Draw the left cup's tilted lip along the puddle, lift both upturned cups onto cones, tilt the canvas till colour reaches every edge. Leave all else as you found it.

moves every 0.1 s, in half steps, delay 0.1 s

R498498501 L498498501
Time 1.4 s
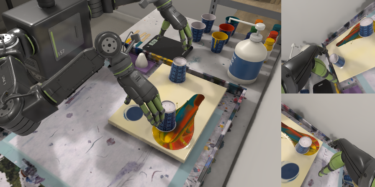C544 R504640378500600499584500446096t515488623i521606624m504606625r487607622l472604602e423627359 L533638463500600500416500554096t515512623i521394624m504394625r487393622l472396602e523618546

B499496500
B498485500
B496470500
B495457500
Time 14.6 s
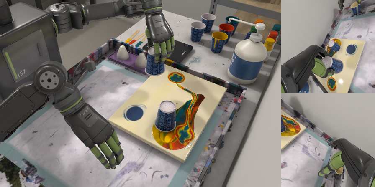C544 R476640345499600499585500447096t515488623i521606624m504606625r487607622l472604602e396627326 L513632437503600503464498593044t516485625i521427626m505425625r488431622l472428609e494625516

L452510597499506503500e445504601
L452510597499506503500e434498602
L451508595498508501500e423496598
L452508593498508501500e410490593
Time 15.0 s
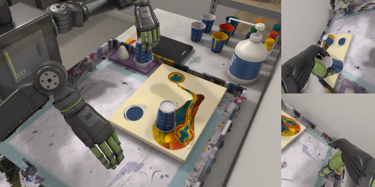C544 R476640345499600499585500447096t515488623i521606624m504606625r487607622l472604602e396627326 L503635458502600502469499595044t516485625i521427626m505425625r488431622l472428609e482626538

L452508593499506503500
L453510595501506502500
L453510595500506500500
L452512593498506501500
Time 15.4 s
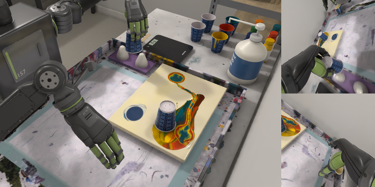C544 R477640345499600499585500447096t515488623i521606624m504606625r487607622l472604602e396627326 L493637479501600501473499596044t516485625i521427626m505425625r488431622l472428609e460623558

L452516593499506503500
L455524589501506502500e386506527
L462536572e405516515
L473548553501504502500
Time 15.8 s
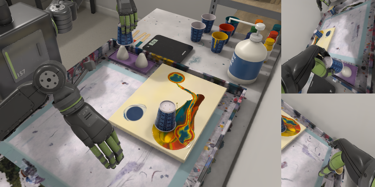C544 R476640345499600499585500447096t515488623i521606624m504606625r487607622l472604602e396627326 L482642499501600500477500597044t516485625i521427626m505425625r488431622l472428609e431621568

L487560529
L496566506
L499562498
L499552498
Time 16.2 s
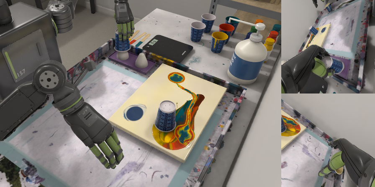C544 R476640345499600499585500447096t515488623i521606624m504606625r487607622l472604602e396627326 L480656504500600500479500598044t516485625i521427626m505425625r488431622l472428609e419624569

L500540500
L500528500
L499514498
hold
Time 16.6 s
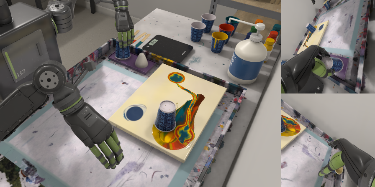C544 R476640345499600499585500447096t515488623i521606624m504606625r487607622l472604602e396627326 L480664504500600499479501598045t516485624i521426626m505424625r488430622l472428609e417624569

L498502501
hold
Lt500493499i500504499m500503499
L501504502t500498500i500502500m500501500
Lt500501500i500499500m500499500r500499500l500499500
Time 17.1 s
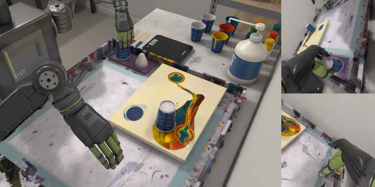C544 R476640345500600499585500447096t515488623i521606624m504606625r487607622l472604602e396627326 L480664503500600499479501598047t516486624i521425626m505423625r488430622l472428609e417624569

Lt500504500i500497500m500497500r500497500l500496500
L499496503t500502500i500499500m500499500r500498500l500498500
L498478501t500503500i500498500m500498500r500497500l500496500
L499458498t500508500i500489500m500491500r500486500l500487500
